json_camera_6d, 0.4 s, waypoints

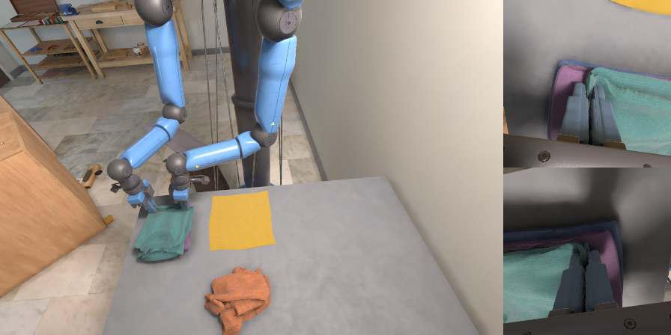R -396 165 938, 21 70 68, -6 -69 73, 7. L -264 154 936, -7 74 67, 7 67 -74, 7. Base. Camera 1643, -6 -68 -73
{"right": {"position": [-0.396, 0.165, 0.938], "rotation": [-0.976, 0.193, 0.098, -0.063, -0.685, 0.726], "gripper": 0.007}, "left": {"position": [-0.264, 0.154, 0.936], "rotation": [0.996, 0.002, 0.094, 0.068, 0.674, -0.736], "gripper": 0.007}, "base": [0.000, 0.000, 0.000]}

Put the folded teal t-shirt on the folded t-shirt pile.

{"right": {"position": [-0.400, 0.160, 0.949], "rotation": [-0.976, 0.197, 0.095, -0.062, -0.668, 0.741], "gripper": 0.005}, "left": {"position": [-0.267, 0.149, 0.947], "rotation": [0.996, 0.002, 0.093, 0.068, 0.662, -0.746], "gripper": 0.005}, "base": [0.000, 0.000, 0.000]}
